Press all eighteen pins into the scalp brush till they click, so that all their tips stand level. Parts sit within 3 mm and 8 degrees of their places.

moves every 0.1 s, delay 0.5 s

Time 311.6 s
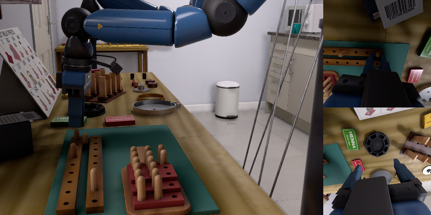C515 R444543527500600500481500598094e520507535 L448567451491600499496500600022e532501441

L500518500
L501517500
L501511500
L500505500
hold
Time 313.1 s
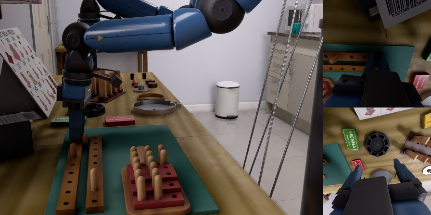C515 R444543527500600500481500598094e520507535 L448574451491600500497500600012e531500441

L512475489500499500500
L522475480500498499500
L528480472500498499500
L532486468500498500500
L534492467500497500500
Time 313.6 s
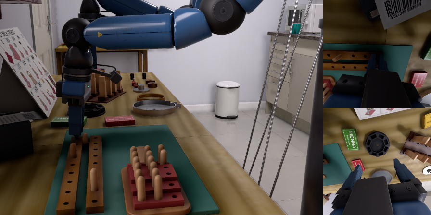C515 R444543527500600500481500598094e520507535 L449568449491600500497500600011e533501441

L534494467500497499500
L534496466500497499500
L534498466
L534499467500498500500
L534499467499497500500
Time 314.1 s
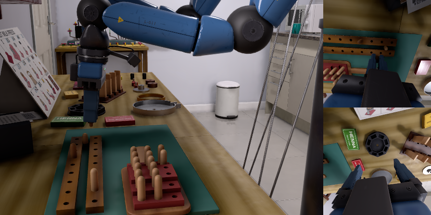C515 R444543527500600500481500598094e520507535 L463560435490600500493500600011e548512434

L534500466499497499500
L534501466500497499500
L533501468
L530502470499498500500
L525502475499498500500
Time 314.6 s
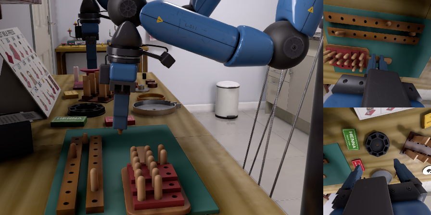C515 R444543527500600500481500598094e520507535 L482558417491600499488500599011e565518430

L518501482500498500500
L510501491
L502500497
hold
hold
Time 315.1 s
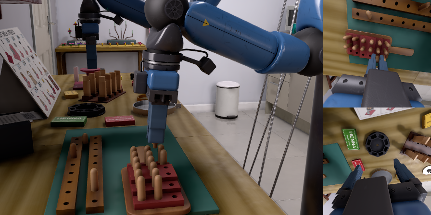C515 R444543527500600500481500598094e520507535 L499559400491600499484500599011e577521429

L500512500
L500522500
L501520500
L501515500
L500513500
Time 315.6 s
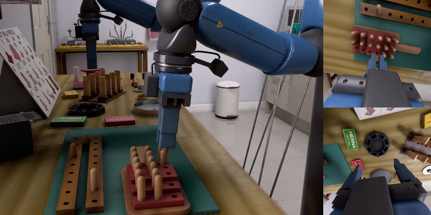C515 R444543527500600500481500598094e520507535 L502559397491600499483500599011e578521429

L500514499
L500512499
L500507499500500499500
L500502499
L499496499
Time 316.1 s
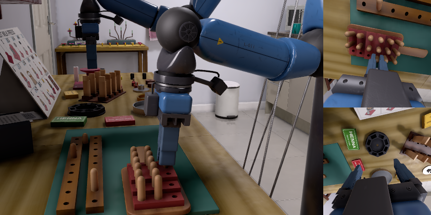C515 R444542527500600500481500598094e520507535 L502568397491600499483500599011e580521429

L499495499
hold
hold
hold
hold
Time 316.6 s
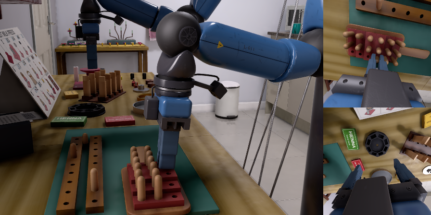C515 R444543527500600500481500598094e520508535 L502569397492600499483500599011e579521429

hold
L501502500
L501504500500500500510
L500502500500500500505
hold
hold
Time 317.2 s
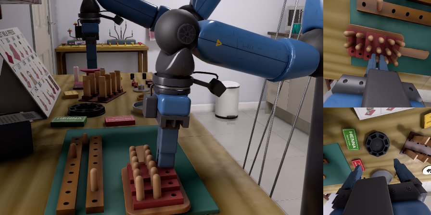C515 R444543527500600500481500598094e520507535 L502568397492600499483500599011e579521429

hold
L500501501
L500498501
L500487500
L499476501
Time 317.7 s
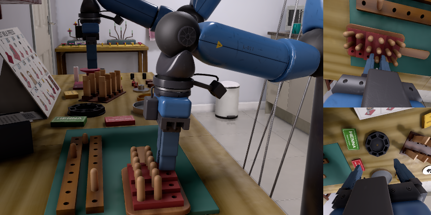C515 R444542527500600500481500598094e520507535 L502569397492600499483500599021e579521429

L494471507
L486473515500500500506
L475484526
L467496535
L463502538
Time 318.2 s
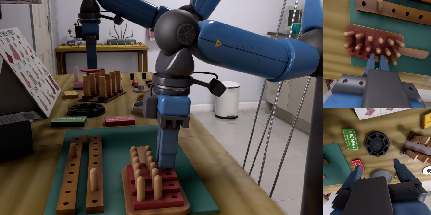C515 R444543527500600500481500598094e520507535 L501565397492600499483500599016e578521429

L462504539
L463505539
L464507538
L464509538
L464511537
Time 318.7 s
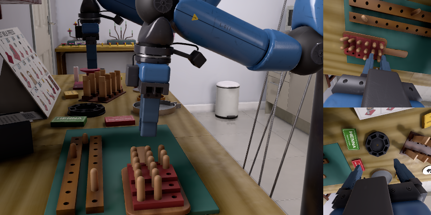C515 R444543527500600500481500598094e520507535 L487557412492600498483500599022e567519429

L465513536
L467514534
L474513527
L482511519
L491506509
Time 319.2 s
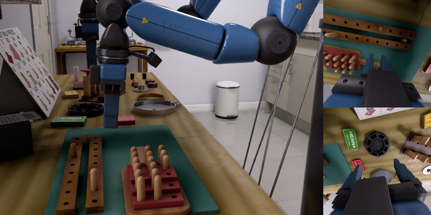C515 R444542527500600500481500598094e520507535 L468561431492600498483500599022e550513434

L497501502
hold
hold
L501510499
L500519499
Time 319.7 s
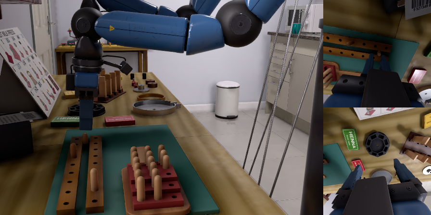C515 R444543527500600500481500598094e520507535 L454567446492600498483500599022e538506439

L500518500
L500511500
L501505500
hold
hold
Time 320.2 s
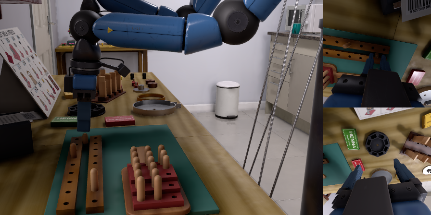C515 R444543527500600500481500598094e520507535 L454571446492600499483500599022e538506439

L500500500500499500478
hold
hold
hold
hold
